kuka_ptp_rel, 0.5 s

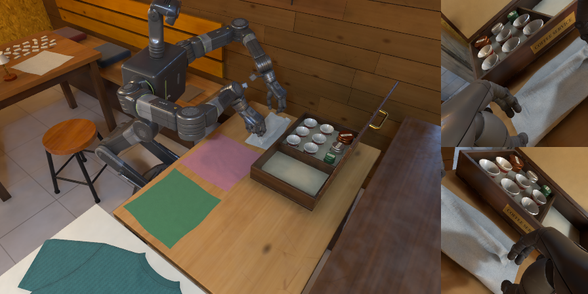R joints 105 20 -99 109 -124 82 -81, 503 -1 52, 0 6 -100, 100 -8 -1, 31, tips 15 23 124, 23 69 125, 6 70 125, -10 40 66, -21 39 59. L joints 114 55 -111 109 74 -47 42, 540 199 53, -3 -5 -100, -93 36 0, 31, tips 15 -24 124, 24 -70 125, 7 -70 125, -10 -40 66, -22 -40 59. Torso joints 188. Base. Camera 780 -1019 899, -30 68 -67, 92 38 -2

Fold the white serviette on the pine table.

R: PTP_REL {A1 -0.93, A2 -0.80, A3 -0.43, A4 -0.45, A5 -1.47, A6 -1.32, A7 -0.05}
R: GRIP(16.6)
R: SET_thumb({thumb_x 1.0, thumb_y 7.4, thumb_z -0.9})
R: SET_index({index_x 0.0, index_y -3.6, index_z -0.5})
R: SET_middle({middle_x -0.1, middle_y -5.3, middle_z -1.5})
R: SET_ring({ring_x 0.0, ring_y 0.0, ring_z -1.0})
L: PTP_REL {A1 -1.10, A2 0.41, A3 -0.08, A4 0.16, A5 -0.68, A6 1.14, A7 0.04}
L: GRIP(26.2)
L: SET_thumb({thumb_x -0.1, thumb_y -4.8, thumb_z -1.3})
L: SET_index({index_x 0.0, index_y 1.4, index_z -0.5})
L: SET_middle({middle_x 0.0, middle_y 2.5, middle_z -0.6})
